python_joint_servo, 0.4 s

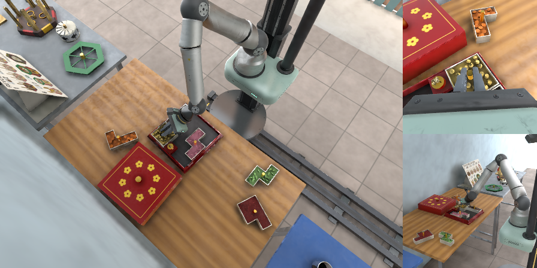R joints 37 43 44 125 -126 52 -46, 590 -79 60, 64 -37 -67, -50 -86 0, 12. Torso joints 445. Base. Camera 835 353 1141, -30 -25 -92, -65 76 0
arm.servo_j([0.641, 0.755, 0.773, 2.187, -2.198, 0.902, -0.798])
arm.gripper.move(0.012)
torso.move(0.445)
base.move(0.000, 0.000, 0.000)

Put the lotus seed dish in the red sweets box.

arm.gripper.move(0.026)
